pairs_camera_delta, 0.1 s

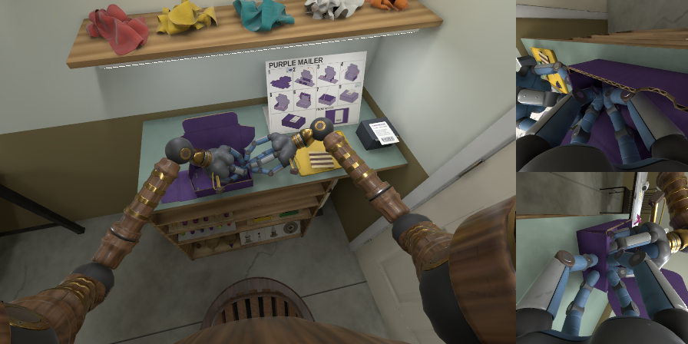R -23 -32 878, -86 41 30, -48 -86 -19, 30, tips 0 -25 179, 26 1 179, 1 25 179, -22 1 178. L -58 -6 903, 63 20 75, -37 93 6, 0, tips 0 12 179, 6 1 178, -3 -7 178, -10 3 180. Base. Head -7 57. Camera 1644, 0 -54 -84

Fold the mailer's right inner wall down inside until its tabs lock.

R: position x=-8 y=+8 z=+4 rotation rx=+0.0 ry=+0.7 rz=-1.1 grip=+1 thumb thumb_x=+0 thumb_y=-1 thumb_z=+1 index index_x=-2 index_y=-2 index_z=-1 middle middle_x=-1 middle_y=-1 middle_z=+0 ring ring_x=-5 ring_y=-2 ring_z=+3 | L: position x=+6 y=+1 z=+2 rotation rx=-0.1 ry=+0.1 rz=+0.0 thumb thumb_x=+0 thumb_y=-31 thumb_z=-22 index index_x=-40 index_y=-1 index_z=-34 middle middle_x=+3 middle_y=+41 middle_z=-34 ring ring_x=+45 ring_y=-3 ring_z=-38 | base forward=+0 left=+0 turn_left=+0.0
